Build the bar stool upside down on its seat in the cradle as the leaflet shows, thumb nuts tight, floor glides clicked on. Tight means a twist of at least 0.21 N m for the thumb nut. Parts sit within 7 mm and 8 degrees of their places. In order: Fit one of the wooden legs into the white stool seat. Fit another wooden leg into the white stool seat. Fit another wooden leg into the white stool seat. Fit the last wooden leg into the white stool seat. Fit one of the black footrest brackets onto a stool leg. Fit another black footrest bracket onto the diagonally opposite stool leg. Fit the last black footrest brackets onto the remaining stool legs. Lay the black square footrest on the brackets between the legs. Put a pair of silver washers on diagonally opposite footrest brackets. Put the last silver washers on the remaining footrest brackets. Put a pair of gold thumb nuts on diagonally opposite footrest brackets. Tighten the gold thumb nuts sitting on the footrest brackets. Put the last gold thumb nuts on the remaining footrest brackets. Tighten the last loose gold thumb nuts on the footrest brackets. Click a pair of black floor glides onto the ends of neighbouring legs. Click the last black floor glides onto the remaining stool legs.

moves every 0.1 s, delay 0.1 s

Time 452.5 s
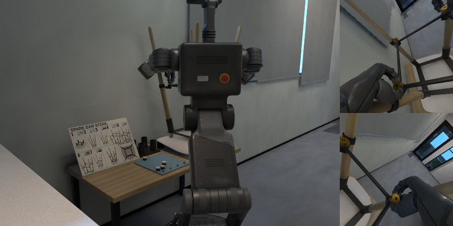C512 R588556779503600500559498581022t514531624i524566625m506568625r491540561l479540555e614536697 L502556781496600500450497413020t518469624i524435625m506433625r491460561l479460555e469526690

R501498498499472500500t500499500i500502500m500502500l500500501 L500498498501473500500t499501500i500498500m500498500
R501499498498455500500t500498500i500502500m500502500l500500501 L500499498501455500500t499501500i500498500m500498500
R501499498498447500500i500502500m500503500 L501499499502446500500
R501499499498443500500e531500492 L501500499503443500500t500501499m500500499
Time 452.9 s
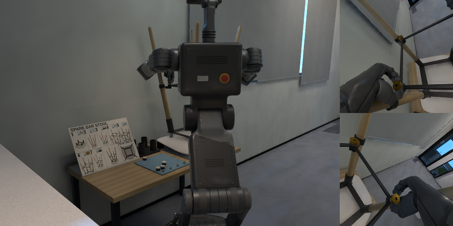C512 R588555778504600499534499594027t515528624i524568625m507571625r491540563l479539556e619538695 L502555781496600499476498403025t517471624i524433625m506429625r491460563l479461557e468528689

R500498500498442501500m500499500 L501499500503443500500t500500499i500501499m500500499
R501498500499448501500i500498500m500496500r499500503l500500503 L501498499502449500500t498500500i500499500m500503500r499500503l500500503
R500498499500469502500t501500500i500496500m500495500 L501498499501469501500t498500501
R499498499501495501500m500495500 L500498498500495501500i500498501m500503501
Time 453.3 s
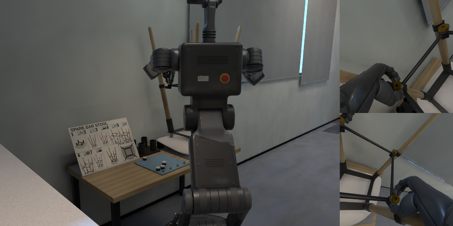C512 R588556779504600499460503592028t514527624i524569625m507571625r490540564l479539557e629537693 L502556781497600500550502413026t517472623i524432625m506430624r490460564l479461557e479527692

R498498498501525500500t501507498i500499499m500498499 L498499498499525500500t500495499i499503500m500502499
R498499498502545500500t501518495i499495499m499494498r500501498l500500498 L498499498498546499500t501484495i499508498m500507497r500500497l500500498
R497498498502555500500t503524492i498491497m499492496r500500497l501500497 L498499498498556499500t501487496i499507498l501500497
R498498499502557500500t503520493i498490497m499490496 L500498499498558500500t501487496i499507498r500500497
